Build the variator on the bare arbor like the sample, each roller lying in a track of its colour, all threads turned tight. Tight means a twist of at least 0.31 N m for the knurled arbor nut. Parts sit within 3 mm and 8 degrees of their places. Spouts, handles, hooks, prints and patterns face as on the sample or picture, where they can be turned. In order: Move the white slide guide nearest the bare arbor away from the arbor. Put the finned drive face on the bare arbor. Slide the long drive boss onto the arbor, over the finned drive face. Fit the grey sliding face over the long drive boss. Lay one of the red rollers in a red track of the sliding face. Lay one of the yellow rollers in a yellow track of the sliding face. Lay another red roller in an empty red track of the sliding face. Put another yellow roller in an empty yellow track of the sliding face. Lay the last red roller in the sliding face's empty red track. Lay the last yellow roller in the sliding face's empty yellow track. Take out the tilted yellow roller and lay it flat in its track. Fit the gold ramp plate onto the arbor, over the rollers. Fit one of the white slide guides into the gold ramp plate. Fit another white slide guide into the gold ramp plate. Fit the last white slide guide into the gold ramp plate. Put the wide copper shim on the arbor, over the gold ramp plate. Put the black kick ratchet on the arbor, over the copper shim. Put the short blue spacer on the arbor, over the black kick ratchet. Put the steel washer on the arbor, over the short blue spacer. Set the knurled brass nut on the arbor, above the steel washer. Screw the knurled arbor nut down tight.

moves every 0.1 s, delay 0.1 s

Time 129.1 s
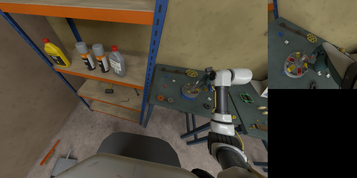C553 R615621355487599510543497590017t515524625i515569626m506543574r490540566l478539559e589612261 E509551

R534536523512522518500
R526539518510520517500
R517535512508515513500
R509529506505509508500
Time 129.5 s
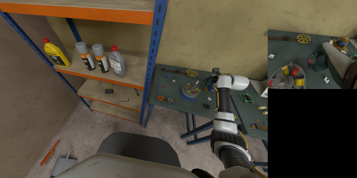C553 R627633364469591529566498575017t515524625i515569626m506543574r490540566l478539559e590610262 E509551

R503518502503504503500
R499509500
hold
hold
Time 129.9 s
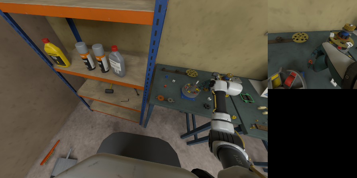C553 R630642366465587536572500570017t515524625i515569626m506543574r490540566l478539559e589611262 E509551

R499498499
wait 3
R499497499
hold
hold
R499498499
hold
R499499499
R499504499
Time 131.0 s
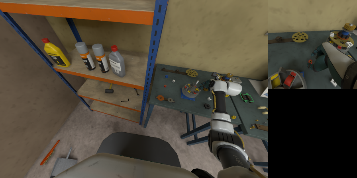C553 R630642366465587536572500570017t515524625i515569626m506543574r490540566l478539559e589611262 E509551

R498511499500501500500
R498515499
R498514499
R499508499
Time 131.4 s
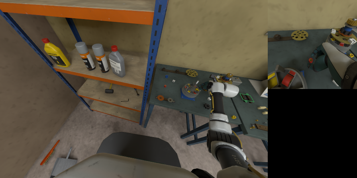C553 R630647366465587536572500569017t515524625i515569626m506543574r490540566l478539559e588612262 E509551

hold
hold
hold
Rt500507500i500494500
hold
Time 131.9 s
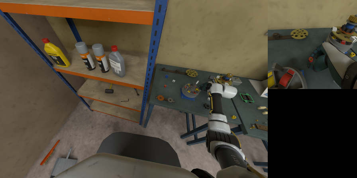C553 R630649366465587536572500569017t515524625i515569626m506543574r490540566l478539559e587612262 E509551

Rt500507500i500494500
Rt499505500i500494500
Rt499505500i500494500
Rt500502499i500497499
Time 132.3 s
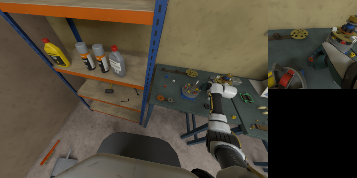C553 R630648366465587536572500569006t515531625i515562626m506543574r490540566l478539559e587612262 E509551

Rt501506498i501494498m500500499r500500499l501500499
Rt502510496i502490496m500500497r500500497l501500497
R499497499t501513496i502489496
R499492498500499499500i502489496m500500497r500500497l501500497
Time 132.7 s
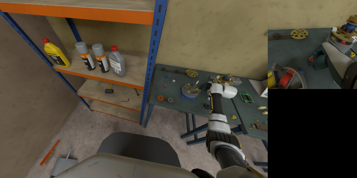C553 R630649366465587536572500569005t516532624i516560625m506544572r490540564l479539558e587612262 E509551

R500486496499498497500m500500497r500500497l501501497
R502480491498495492500m500500497
R504478484496491486500i501489497m500500497r500500497l500500498
R506479476495486480500m500500497r500500497l500500498
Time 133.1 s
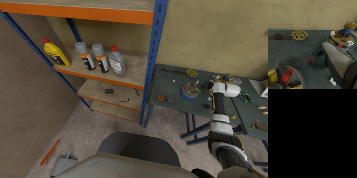C553 R631644364470589533569497572005t515532624i516560625m506544569r490540561l479540554e588612261 E509551

R508481471493484476500
R509485467493483474500m500500497r500501498l500501498
R509488466493484474500
R509492465493484473500m500500497l500501499
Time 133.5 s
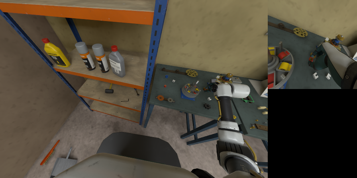C553 R635638353494598521550485585005t515533624i515560626m507544566r491540558l479540552e593612252 E509551

R509494466492484473500t501512497m500501498r499501499l500501499
R508498467492484473500
R508500468492483473500
R508504469493483474500i502488496r500502499l500501500
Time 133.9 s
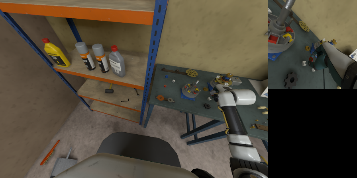C553 R640637340525596513525480595005t515533624i515561626m507545563r490541557l478541551e598611238 E509551

R509506470492483474500
R509510470492483474500
R509512470491483474500
R508516471492483476500
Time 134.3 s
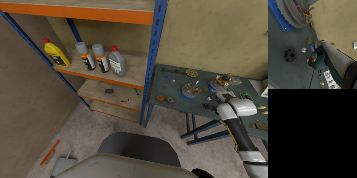C553 R645639329554583513496487599005t515533624i515560626m507545563r490543556l478542551e603607223 E509551

R507518475492485479500
R505518482495489485500
R503516490497494492500
R500512495
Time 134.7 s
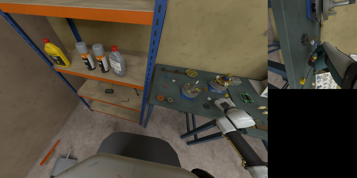C553 R648646321570569518477498597005t515533624i516560626m507545563r490543556l478542551e605603212 E509551

R498509498499500499500
R497504500
hold
hold
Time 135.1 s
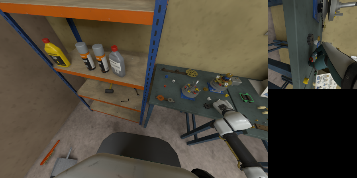C553 R648649320571568518476500597005t515533624i516560626m507545563r490543556l478542551e603605212 E509551

hold
R499499500500500501500t501506498i501494498
R499499500500500502500t501500500i500499500
Rt500498500i500502500
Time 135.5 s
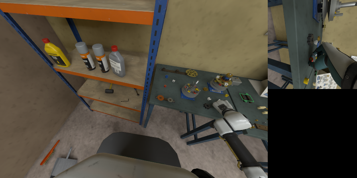C553 R648649320571569518476500597006t515532624i515561626m507545563r490543556l478542551e603605212 E509551

Rt500496500i499504500
Rt500490500i500511500m500500502r500499502l500499501
Rt501489500i500512500m500500504r500500504l501498505
Rt501490500i500508500m500499504r500499504l500499503
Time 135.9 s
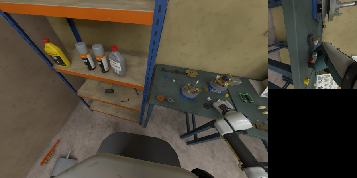C553 R648649320570569518476499597016t514526625i515568626m507545564r490542557l478542552e603605212 E509551

Rt501493499m500498508r500498506l501498505
Rm500499507r500498505l500499504
Ri500499500r500499504
Rt500501500i500498499m500501503r500500503l500500503
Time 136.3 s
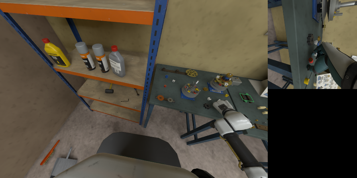C553 R648649320570569518476500597026t515517624i515573626m507543573r490540564l478539558e603605212 E509551

R499499501t501509500i501492499m499500500r500500501l501500501
Rt501514499i501488498m500500497r500500497l501500497
Rt501516498i501487497r500500497l501500497
Rt501510498i501493498m500500497r500500497
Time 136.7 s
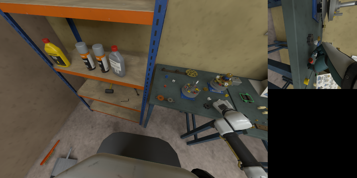C553 R648649320570569518476499597012t515526623i516564624m506543572r490541564l479539557e603605212 E509551

Rt500492502i499510502m500500502r500500502l500500502
Rt500489502i499513503l500500502
Rt500488502i499514502
Rt500492501i499509501m500500502r500500502l500500502
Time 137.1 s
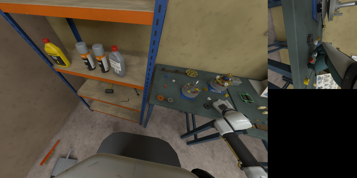C553 R648649320570569518476499597019t515523624i515571626m507543573r490540564l479539558e603605212 E509551

R500498501501506502500
R501496502503513505500t501497500i499502500
R502493504505523509500t501499500i500497500
R503491504507531512500t502500500i501495500
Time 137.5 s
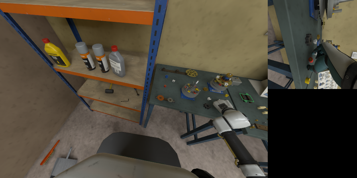C553 R648649320569572512486496599028t514517625i514577626m507543574r490540566l479539560e601607213 E509551

R502491505508536514500t501504500
R502494504509537515500i500497499
R502496504509537515500t500504499
R502497503508537515500
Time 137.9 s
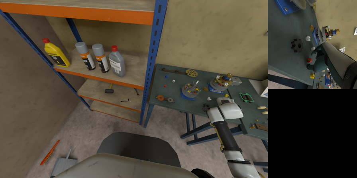C553 R649647321554584492533488594022t516520625i515572626m507543574r490540566l479539560e595615224 E509551

R502497503508537515500
R502497502508537515500
R502498502508536514500
R502498501508536514500
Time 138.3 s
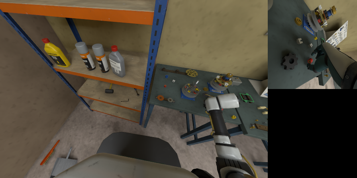C553 R649647321529594481575490565021t516522624i515572625m507543574r490540566l479539560e590618238 E509551

R502498501507531512500
R502498500506525510500
R500498500503514506500
hold
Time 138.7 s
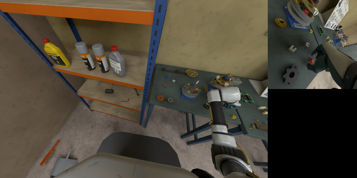C553 R650648322507598483595499532021t516522624i515572625m507543574r490540566l479539560e589617249 E509551

R499498499500501500500
hold
hold
R499498497500503500500
R499498496500505500500
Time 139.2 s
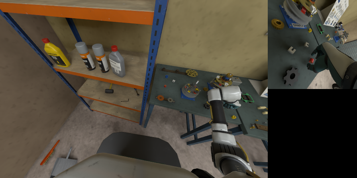C553 R650648322505598483596500529021t516522624i515572625m507543574r490540566l479539560e589616251 E509551

R499498496
R499498498500502500500
hold
hold
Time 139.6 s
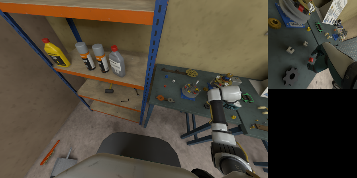C553 R650648321504598483597500524021t516522624i515572625m507543574r490540566l479539560e589616251 E509551

hold
Rt499503500i500496500
hold
Ri500496500
Rt500503500i500496500
Rt500503500i500496500
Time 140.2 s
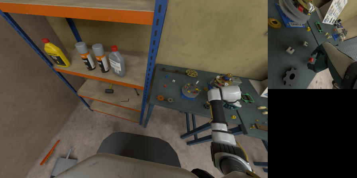C553 R650648321504598483597500524016t515524624i515568625m507543574r490540566l479539560e589616251 E509551

Rt500503500i500496500
Rt500503500i500496500
Rt500503500i500496500
Rt500504500i500496500
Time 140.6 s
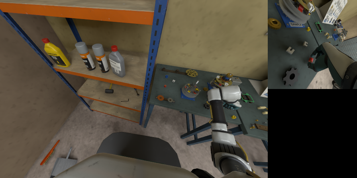C553 R650648321504598483597500524011t515528624i515564625m507543574r490540566l479539560e589616251 E509551

Rt500504500i500496500
Rt500504500i500495500
Rt500504500i501495500
Rt500499500i500499500
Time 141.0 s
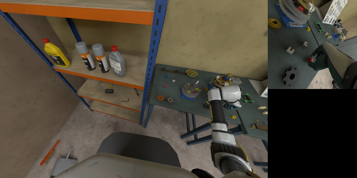C553 R650648321504598483597500524005t515532624i516559626m507543574r490540566l479539560e589616251 E509551

R499498499t501504499i501496498m500500499r500500499l500500499
Rt501508498i501492497m500500497r500500497l500500497
Rt501512496i502489496l501500497
R499494499t501511497m500500497r500500497
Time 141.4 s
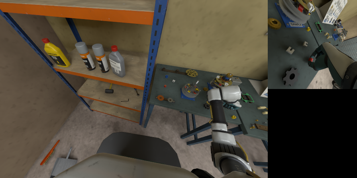C553 R650648321504598483597500524003t515532624i516558625m507543573r490540565l478539559e589616251 E509551

R498488500t501511497m500500497r500500497l501501498
R494480502501500498500m500500497l501500498
R486472507502501497500m500500497r500500497l500500498
R474467513503501495500m500500497r500500497l500500498
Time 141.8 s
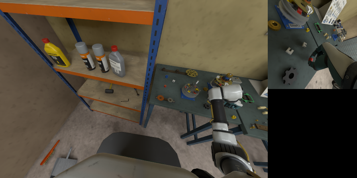C553 R649644321505599484597499524002t515533624i516557625m507544569r490540561l479540556e589616251 E509551

R462463520505502493500
R454463524506502492500m500500497r500501497l500501498
R449464527507502492500
R448467527508502492500m500500497l500501498
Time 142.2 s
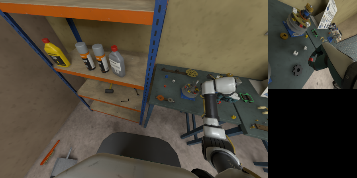C553 R637632328513599490597490522002t515533624i516557625m507544566r491540558l479540553e581618258 E509551

R446469527509502493500m500501498r499501499
R445474526510502494500
R445481525510501495500
R452495521509501495500r500501499l500501499
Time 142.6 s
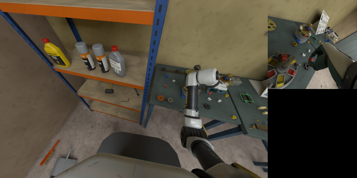C553 R618620338522598500596479518003t515533624i516557625m507545563r490542557l478541552e562621270 E509551

R467510514507500497500
R482520507504500498500
R494521501
R498515500
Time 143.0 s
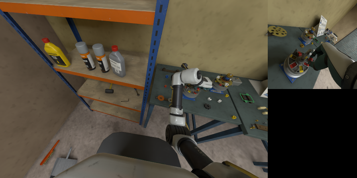C553 R605622345526596509595473515003t515533624i516557625m507545563r490542556l478542551e548623271 E509551

R499507499
hold
hold
hold
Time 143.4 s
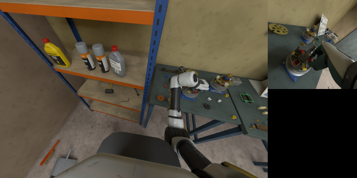C553 R604627345526596510595472515003t515533624i516557625m507545563r490542556l478542551e547624269 E509551

hold
hold
hold
R499498498
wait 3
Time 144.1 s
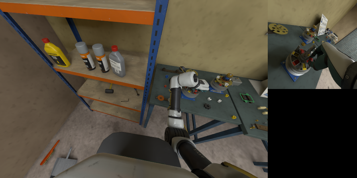C553 R604627345526596509595472515003t515533624i516557625m507545563r490542556l478542551e547624269 E509551

R499501500500501499500
R499503500500501498500
R498503500
R498501500
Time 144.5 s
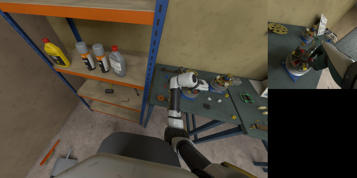C553 R605628345528596509595471514003t515533624i516557625m507545563r490542556l478542551e546625269 E509551

R497499499500500501500
R497499499500500504500
R499498499499500510500
R502499500498500516500
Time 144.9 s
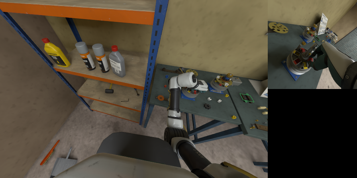C553 R604628345525596509596474514003t515533624i516557625m507545563r490542556l478542551e546625269 E509551

R504500500497500519500
R504502500497500517500
R502501499498500511500
hold
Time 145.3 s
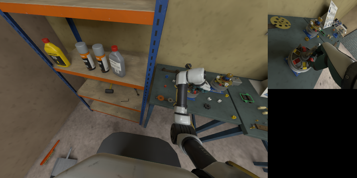C553 R605630345503600506599496514003t515533624i516557625m507545563r490542556l478542551e554621272 E509551

hold
hold
hold
R499498500500497500500
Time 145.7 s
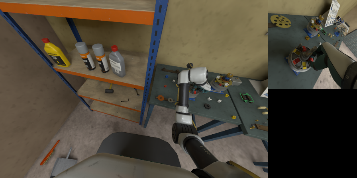C553 R605630345501600505599498514003t515533624i516558625m507545563r490542556l478542551e555621273 E509551

R500498500500494500500
R502498500500487500500
R504498500500481500500
R507498501501474500500
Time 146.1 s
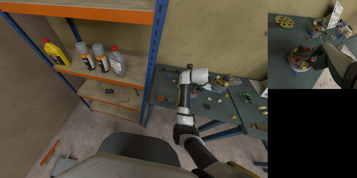C553 R605630345500600505597499525003t516533624i516557625m507545563r490542556l478542551e557621272 E509551

R508498502501469500500
R508498504501465500500
R506498505500464500500
R506498506501464500500
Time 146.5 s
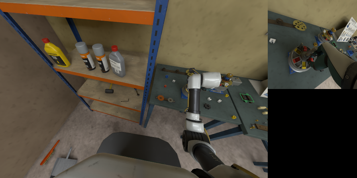C553 R608630347498600505579499562003t516533624i516557625m507545563r490542556l478542551e566623265 E509551

R505498506501463500500
R504498507501464500500
R503497508501464500500
R502497509501464500500
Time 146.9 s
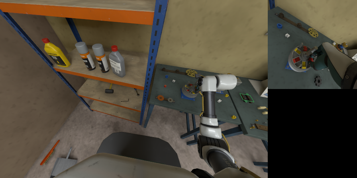C553 R610630350496600503542499591003t516533624i516557625m507545563r490542556l478542551e580619258 E509551

R501497509501463500500
R500497509500464501500
R499497509500464501500
R497497509501464501500
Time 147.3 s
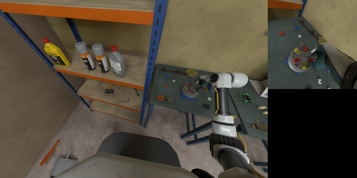C553 R611630353495600501495499600003t516533624i516557625m507545563r490542556l478542551e589612259 E509551

R496498509501463500500
R495498508501464500500
R494497507501465500500
R493497506501469500500
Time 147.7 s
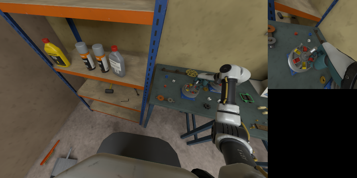C553 R610630356494600499451498587003t516533624i516557625m507545563r490542556l478542551e591605269 E509551

R494497505500474500500
R495498503500482500500
R496498501500488500500
hold
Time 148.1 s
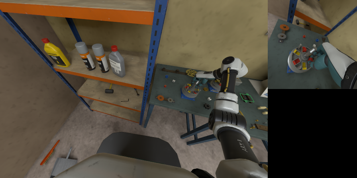C553 R608630358495600497426498567003t516533624i516557625m507545563r490542556l478542551e589596279 E509551

hold
hold
hold
R499498499t501510497i501491497r500501500
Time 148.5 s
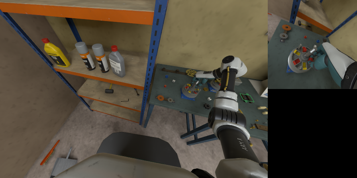C553 R608630358495600497424498565003t516533624i516557625m507545563r490542556l478542551e588595281 E509551

R499498499499500501500t500504499i500496499
Rt500499500i500501500r500499500
R499496499t500497500i500502500r500499500
R499490499t500496500i500503500
